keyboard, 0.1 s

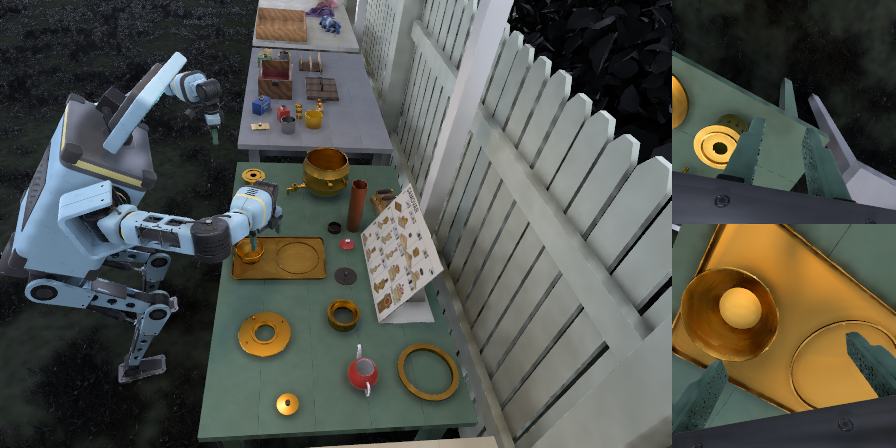R -149 1060 1077, 0 100 0, 61 0 79, 108. L -411 935 1508, 1 100 0, -38 0 93, 35. Base. Camera 1155, 6 67 74, 100 -9 0

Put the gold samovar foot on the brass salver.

B 23 16 -1.5
